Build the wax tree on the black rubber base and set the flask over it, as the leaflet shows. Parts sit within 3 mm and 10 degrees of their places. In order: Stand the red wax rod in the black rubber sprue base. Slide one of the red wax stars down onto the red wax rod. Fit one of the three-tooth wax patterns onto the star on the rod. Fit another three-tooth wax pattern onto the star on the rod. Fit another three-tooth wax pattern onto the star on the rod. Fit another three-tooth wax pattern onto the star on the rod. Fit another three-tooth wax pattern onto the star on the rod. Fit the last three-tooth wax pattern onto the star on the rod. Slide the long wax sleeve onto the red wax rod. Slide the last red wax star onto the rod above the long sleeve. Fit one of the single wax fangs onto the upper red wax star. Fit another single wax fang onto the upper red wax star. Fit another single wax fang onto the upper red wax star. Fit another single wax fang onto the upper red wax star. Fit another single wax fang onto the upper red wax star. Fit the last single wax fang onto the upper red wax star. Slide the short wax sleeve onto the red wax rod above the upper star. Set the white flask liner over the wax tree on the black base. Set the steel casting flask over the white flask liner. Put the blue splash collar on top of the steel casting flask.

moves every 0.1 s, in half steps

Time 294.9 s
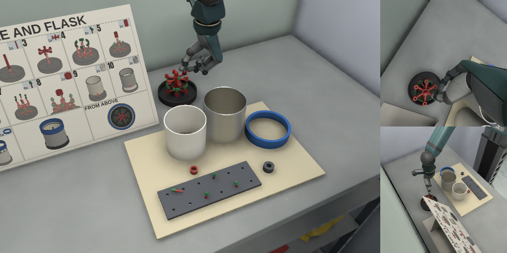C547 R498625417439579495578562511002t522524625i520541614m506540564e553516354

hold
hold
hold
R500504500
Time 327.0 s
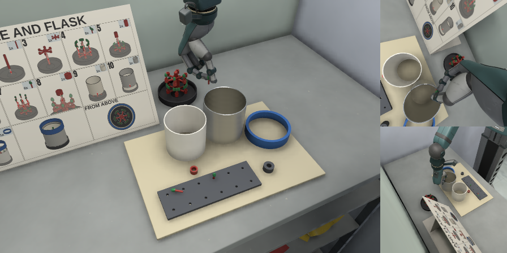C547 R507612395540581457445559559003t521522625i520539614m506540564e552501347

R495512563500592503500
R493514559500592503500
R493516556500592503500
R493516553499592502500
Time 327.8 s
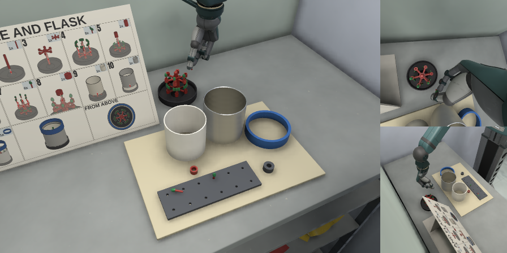C547 R501618416470580448537559571003t521522625i520539614m506540564e555518356

R489526532499574502500
R490528525500560503500
R493528518502542501500
R494528511500526500500
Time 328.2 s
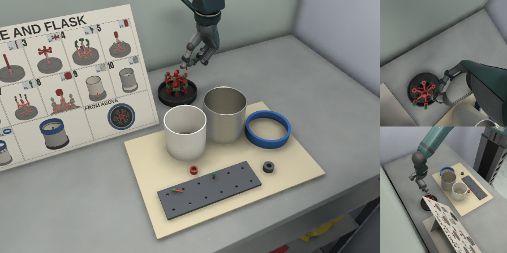C547 R499624423449580467565560546003t521522625i520539614m506540564e555527358

R496518505500512500500
R499508502
hold
hold
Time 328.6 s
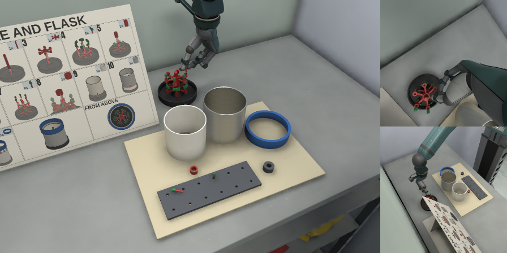C547 R498626423448580469566560544003t521522625i520539614m506540564e555530358

R500502503500496500500
R499506504500492500500
R499510504
R499510502
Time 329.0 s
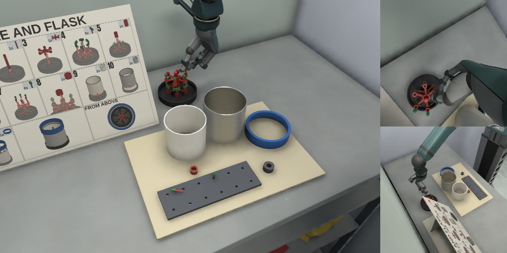C547 R498628424450580467565560547003t521522625i520539614m506540564e555533358

R499510502
R500510500
hold
hold
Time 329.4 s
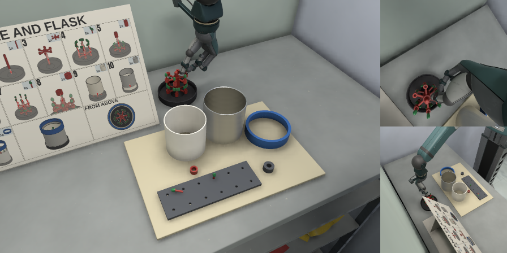C547 R498629424450580467565560547003t521521625i520539614m506540564e555535358

hold
hold
R500500500
hold
hold
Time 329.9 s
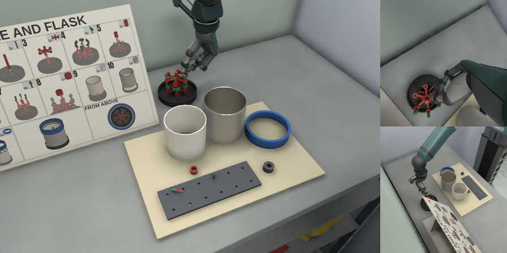C547 R498629424450580467565560547003t521521625i520539614m506540564e555535358

R503500497500506500500
R505500491502520501500
R506500487502530501500
R505500484500536503500
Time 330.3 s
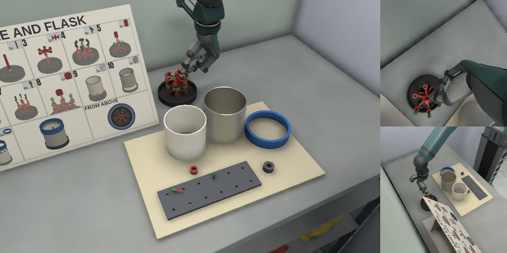C547 R499629423445580474570560539003t521521625i520539614m506540564e555529357

R504500483500538503500
R502500481500538503500
R502500481500538503500
R501500483500538503500
